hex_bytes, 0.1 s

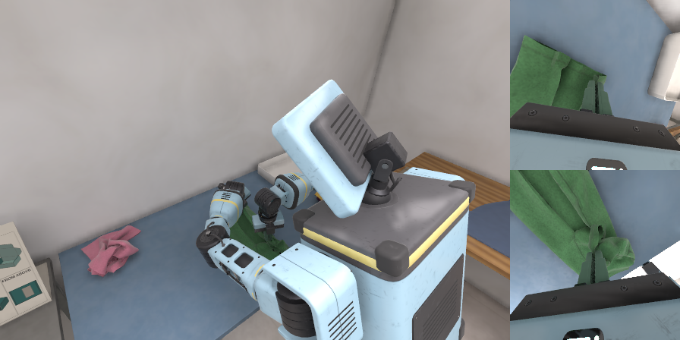R 71 812 697, 6 99 9, 98 -8 20, 4. L -47 852 925, 9 85 52, 71 -42 57, 3. Base. Camera 911, 1 57 82, 100 -2 0

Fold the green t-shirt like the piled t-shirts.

7E37C18607BD80F8AEF1C8007C28267BE7FA7C9F40800800800
